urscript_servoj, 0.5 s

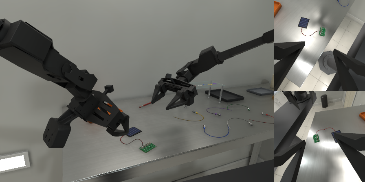R joints 28 36 83 63 71 69, 421 -80 117, -33 78 -53, 93 38 -3, 66. L joints 55 4 123 12 15 160, 308 97 119, 31 -54 -78, -90 -44 -6, 66. Camera -88 171 341, 91 -29 -30, -30 -95 3
servoj([0.4957, 0.6228, 1.4448, 1.0977, 1.2414, 1.2113]) # right
rq_move(0) # right
servoj([0.9609, 0.0643, 2.1413, 0.2026, 0.2646, 2.7861]) # left
rq_move(0) # left

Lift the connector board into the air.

servoj([0.5695, 0.7898, 1.1708, 0.9839, 1.2888, 1.2688]) # right
servoj([0.9718, 0.4021, 1.7927, 0.1606, 0.4877, 2.8353]) # left
